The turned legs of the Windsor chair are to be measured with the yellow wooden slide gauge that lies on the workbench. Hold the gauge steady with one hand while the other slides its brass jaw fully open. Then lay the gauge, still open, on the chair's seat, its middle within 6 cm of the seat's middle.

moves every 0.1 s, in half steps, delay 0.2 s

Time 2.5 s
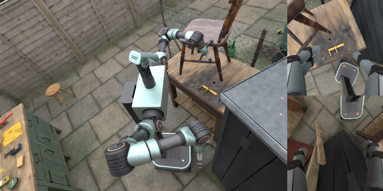C550 R510712316500600500516500599126t500425646i512574647m488574647e436638293 L563726492537592512519506402071t500549646i512461647m488461647e490688543

L506580499496490501500t500491500e508550500
L504564501496492501500t500499499i500503499m500503499e505548497
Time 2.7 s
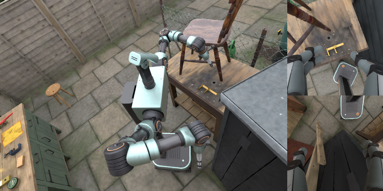C550 R510712316500600500516500599126t500425646i512574647m488574647e435638294 L564737491536593513523504403063t500544646i512464647m488464647e491689543

Re504498503 L502560500496492499500t500492498i500509498m500509498e501584494
L500568498496492499500t500497500i500502500m500502500e497614487
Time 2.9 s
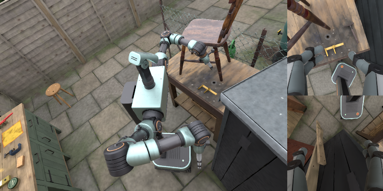C550 R510712316500600500516500599126t500425646i512574647m488574647e435638293 L565745491535593512526503404057t500539646i512465647m488465647e492695543

L498592500494488501500t500490499i500505500m500505500
L498612502491484502500t500500501i500496501m500496501
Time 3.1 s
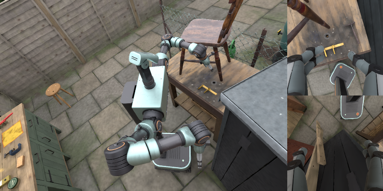C550 R510712316500600500516500599126t500425646i512574647m488574647e436638294 L566752491535593512529501404051t500537645i512469646m488469646e492702543

L493620503491482502500
L491620504491482502500
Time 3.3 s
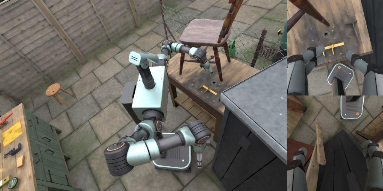C550 R510712316500600500516500599126t500425646i512574647m488574647e435638293 L566762491533594511533499406046t500532645i512470646m488470646e491714541

L489616506491482502500t500502500
L489616504491480502500
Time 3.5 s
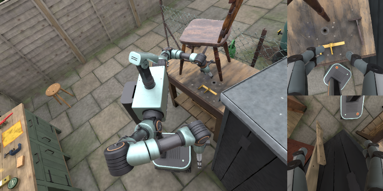C550 R510712316500600500516500599126t500425646i512574647m488574647e435638293 L565775491532594510539496408050t500534646i512467647m488467647e487729536

L487614503493480503500i500499500m500499500
L489604504493482503500
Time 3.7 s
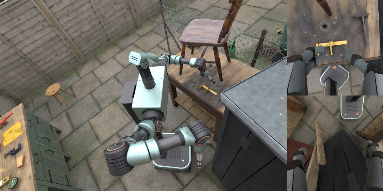C550 R510712316500600500516500599126t500425646i512574647m488574647e435638293 L565785491531595509544494410052t500535646i512466647m488466647e482739531

L489592502495486503500
L494576501498492502500
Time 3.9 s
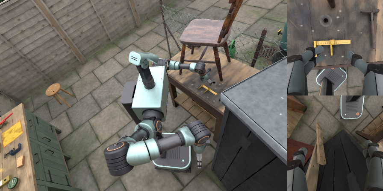C550 R510712316500600500516500599126t500425646i512574647m488574647e435638294 L563800492528596508552492415052t500535646i512466647m488466647e477749524

L496558501500496500500
L496540501500498500500
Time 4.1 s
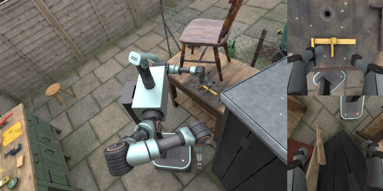C550 R510712316500600500516500599126t500425646i512574647m488574647e436638294 L562810492527596508556491418053t500535646i512466647m488466647e474755518

L496518499
hold
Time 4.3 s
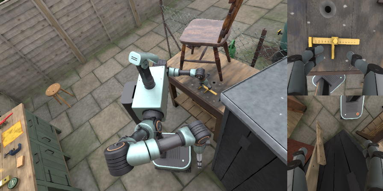C550 R510712316500600500516500599126t500425646i512574647m488574647e436638294 L562816492526596508557491418053t500535646i512466647m488466647e472759514

hold
hold
